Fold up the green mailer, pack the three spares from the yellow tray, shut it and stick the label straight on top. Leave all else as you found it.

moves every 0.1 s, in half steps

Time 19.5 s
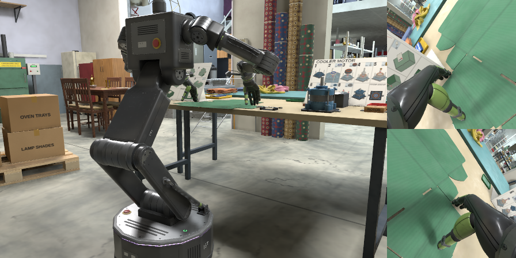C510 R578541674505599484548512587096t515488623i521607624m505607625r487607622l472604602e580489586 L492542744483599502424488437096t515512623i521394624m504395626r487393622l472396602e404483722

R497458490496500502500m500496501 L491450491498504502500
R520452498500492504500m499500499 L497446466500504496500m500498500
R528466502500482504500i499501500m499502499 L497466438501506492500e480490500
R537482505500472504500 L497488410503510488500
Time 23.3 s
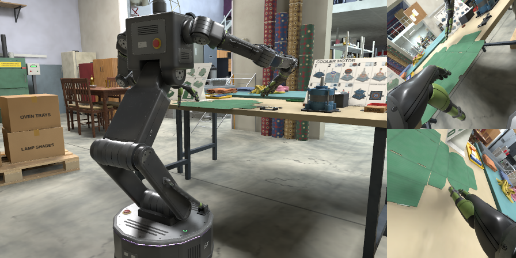C510 R616536684503600494451507587031t561600576i526642599m504649606r483642601l461621588e582480611 L492539675522597510410524463096t515512623i521394624m503394626r487393622l472396602e396504707

Rt496502500 L498502500
Rl500501499 L498522498
Rt499501499 L500542496
R496496498 L500542496
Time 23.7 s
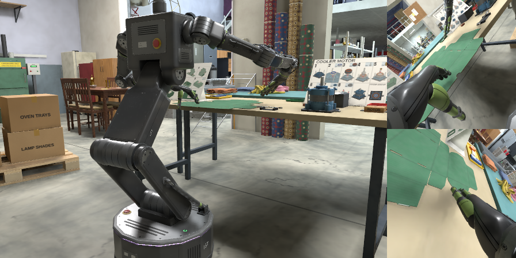C510 R616536684503600494451507587030t555604575i526643597m504653602r482645597l460623585e582480611 L492544675522597510410524463096t515512623i521394624m503394626r487393622l472396602e395505705

Rt501500499 L500532498
Rt501500500 L498524498
L496528500m501500500
L498532502m502502501
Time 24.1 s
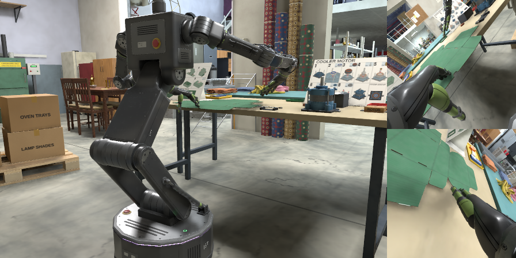C510 R616536684503600494451507587030t556604574i526643597m504653602r482645597l460623585e582480611 L492548674525596511411527464096t515512623i521394624m502392624r487393622l472396602e393507703

Rt501500500 L498534502
Rt500499500 L498530502
Lm502504502
Rt498501500 Lm500501500
